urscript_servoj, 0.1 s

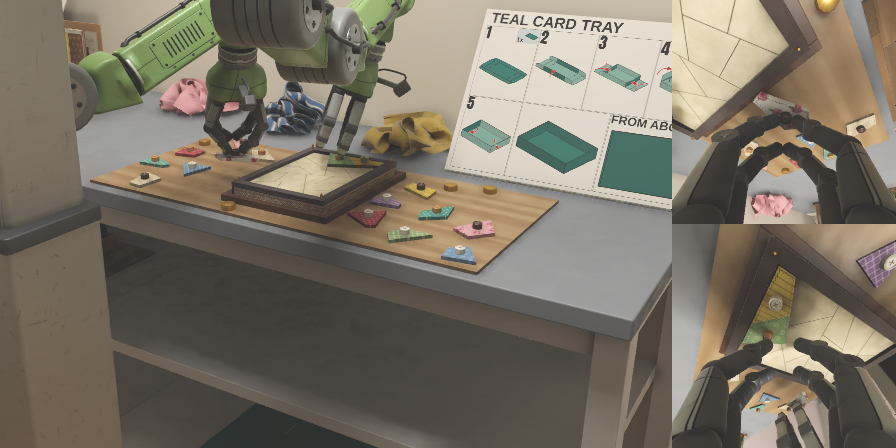R joints -14 31 22 50 147 138 -66, 567 7 75, -19 27 -94, -84 -55 1, 22, tips 18 -19 147, 18 19 147, -18 18 146, -18 -18 146. L joints -21 -17 48 85 106 140 101, 468 136 80, 21 27 -94, -78 63 0, 11, tips 18 15 146, 18 -12 147, -18 -8 146, -18 6 146. Torso joints 736. Base. Camera -604 -762 476, 78 51 -37, 55 -84 0
servoj([-0.2489, 0.5369, 0.3828, 0.8647, 2.5596, 2.4084, -1.1557]) # right
rq_move(210) # right
set_thumb([0.018, -0.019, 0.147]) # right
set_index([0.018, 0.019, 0.147]) # right
set_middle([-0.018, 0.018, 0.146]) # right
set_ring([-0.018, -0.018, 0.146]) # right
servoj([-0.3722, -0.3047, 0.8420, 1.4889, 1.8498, 2.4380, 1.7611]) # left
rq_move(233) # left
set_thumb([0.018, 0.015, 0.146]) # left
set_index([0.018, -0.012, 0.147]) # left
set_middle([-0.018, -0.008, 0.146]) # left
set_ring([-0.018, 0.006, 0.146]) # left
set_torso([0.736])
set_base([0.000, 0.000, 0.0000])

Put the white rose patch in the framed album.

servoj([-0.1935, 0.3065, 0.4882, 1.0990, 2.5345, 2.4817, -0.9568]) # right
set_index([0.018, 0.020, 0.147]) # right
servoj([-0.3664, -0.1962, 0.7776, 1.4430, 1.9888, 2.3023, 1.6617]) # left
rq_move(255) # left
set_thumb([0.018, 0.012, 0.146]) # left
set_index([0.018, -0.008, 0.145]) # left
set_middle([-0.018, -0.006, 0.145]) # left
set_ring([-0.018, 0.004, 0.145]) # left
set_base([0.000, 0.000, -0.0001])
